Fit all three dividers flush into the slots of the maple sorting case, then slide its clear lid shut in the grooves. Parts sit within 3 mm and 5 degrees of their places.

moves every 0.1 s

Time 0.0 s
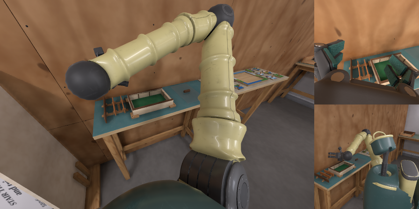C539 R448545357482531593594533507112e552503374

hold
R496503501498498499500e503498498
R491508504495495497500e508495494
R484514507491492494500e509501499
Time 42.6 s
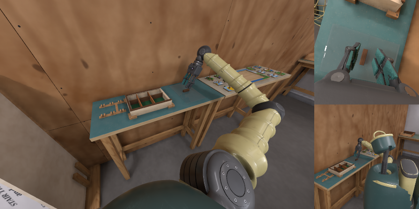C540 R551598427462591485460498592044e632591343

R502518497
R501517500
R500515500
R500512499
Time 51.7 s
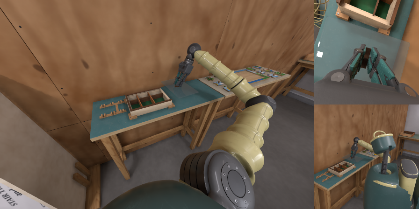C540 R534593424463592483457499590016e626587351

R506499498500509500500
R511499497500514500500
R515499497500519500500e515508480
R518499497501523500500
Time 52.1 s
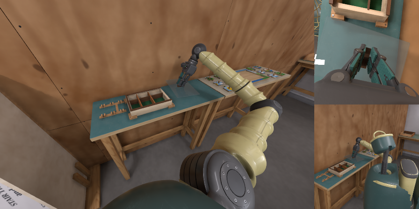C540 R540592424460592492480499598016e631589345

R521499497501526500500
R521499497500528501500
R519499497500528500500
R514499497500528500500
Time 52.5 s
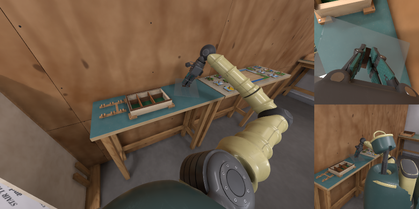C540 R549592423461591510523499597016e637595335

R508500498500528500500
R502500499500528500500
R497500499501528500500
R496499500501528500500
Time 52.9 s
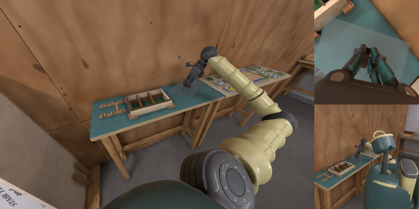C540 R550593423468591526562499579016e639596331

R496499499500528500500
R495500499500528500500e502494498
R494502499500527500500
R493503498500521500500
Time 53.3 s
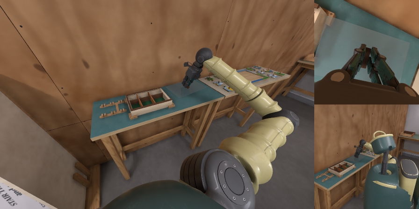C539 R548593423481591537588499547016e640594332

R491503497500513500500
R491504497500507500500
R492504497
R495503498
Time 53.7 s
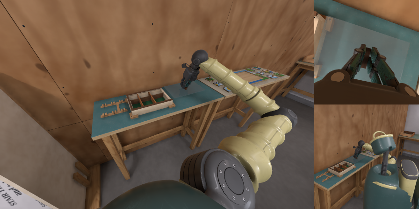C539 R546594423485591539592499539016e640593335

R497502499
R499502500
R500502500
R501501500500501500500
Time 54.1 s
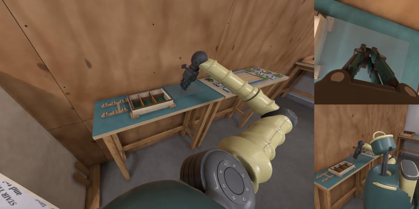C539 R546595424485591538592499539016e642593337

hold
hold
hold
hold
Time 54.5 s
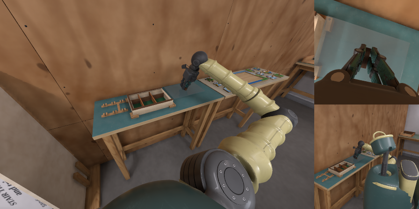C539 R547595424485591538592499538016e642593336

hold
R498496498
hold
R498497497
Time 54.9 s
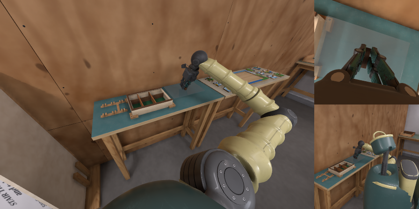C539 R546595424485591538592499538016e640593336

hold
hold
R498498498
R498498496500499500500
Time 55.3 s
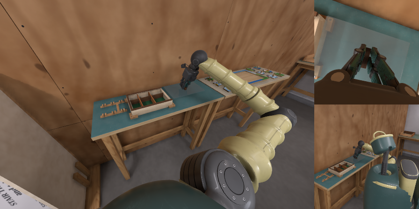C539 R545594422485591538592499538016e640593335

R498498493499499501500
R497498492499499501500
R496499494
R494500496
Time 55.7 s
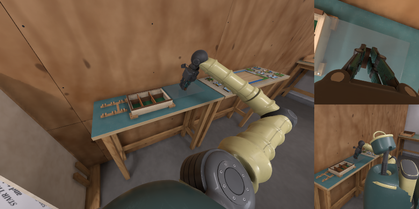C539 R544594420484591537592500539016e640593335

R493500497
R494500498
R495500498
R495500498
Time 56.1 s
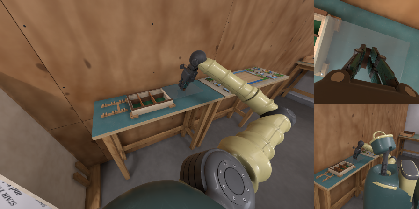C539 R542594420484591537592500540016e640593337

R496500498
R496501498
hold
hold
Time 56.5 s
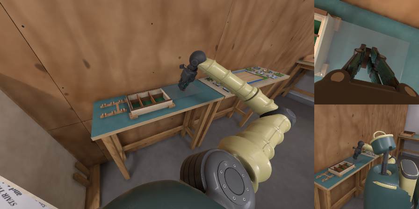C539 R541595419483591537592501540016e639593336

R495498498500500499500
hold
R500497498
R505498500
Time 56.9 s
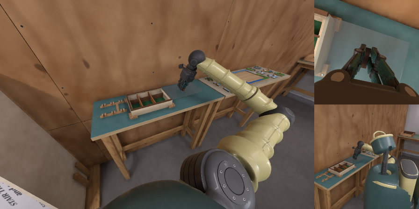C539 R540594418484591537592500539016e638592336

R506499501
R504499501
R502500501
hold
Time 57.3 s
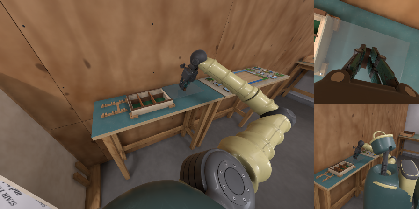C539 R543594420484591537592500540016e640593336

hold
hold
hold
hold
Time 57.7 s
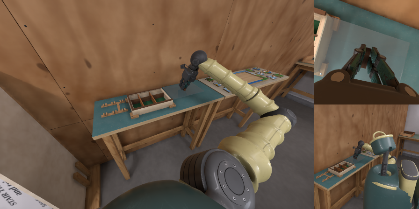C539 R544594421484591537592500540016e641593337

R502501501
R503502502
hold
hold
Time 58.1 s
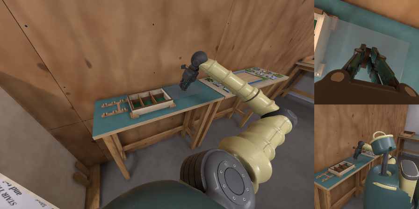C539 R545595422484591537592500540016e642593337

hold
hold
R498497498
R497497498
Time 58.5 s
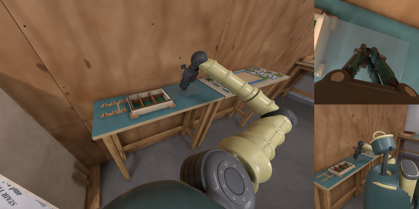C539 R544595421484591537592501540016e641593336

R496497497
R496498497
R495498497
R493498496
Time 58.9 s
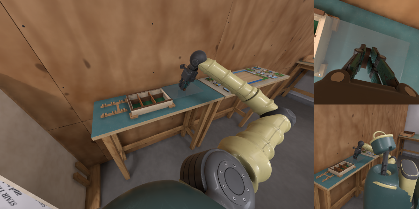C539 R542595420484591537592500540016e640593336

R493499496
R495500497
hold
R499499499
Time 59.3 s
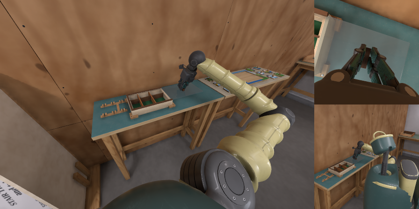C539 R541594419484591537592500540016e639593337

hold
hold
hold
hold
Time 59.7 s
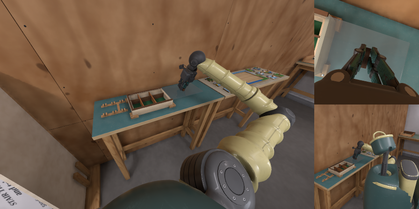C539 R541594420484591537592500540016e640593338

hold
R500500499
hold
hold
hold
